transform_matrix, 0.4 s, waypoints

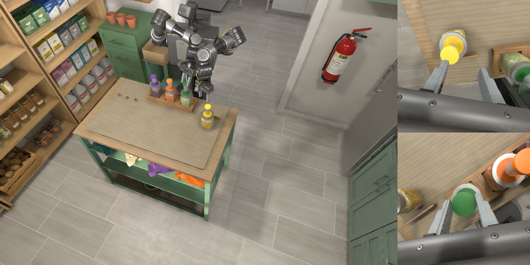R 432 43 241, 32 -19 -93, -50 -87 0, 40. L 564 203 267, 0 0 -100, -50 -86 0, 52. Base. Camera 1609 432 1341, -58 -15 -80, -24 97 -1
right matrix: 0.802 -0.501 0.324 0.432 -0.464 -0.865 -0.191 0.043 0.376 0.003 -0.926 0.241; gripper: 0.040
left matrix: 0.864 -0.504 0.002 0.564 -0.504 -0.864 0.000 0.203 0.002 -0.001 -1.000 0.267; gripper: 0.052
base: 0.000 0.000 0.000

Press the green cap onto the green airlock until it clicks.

right matrix: 0.801 -0.506 0.320 0.432 -0.468 -0.863 -0.193 0.043 0.374 0.004 -0.928 0.227; gripper: 0.036
left matrix: 0.864 -0.503 0.010 0.564 -0.503 -0.864 -0.001 0.203 0.009 -0.004 -1.000 0.267
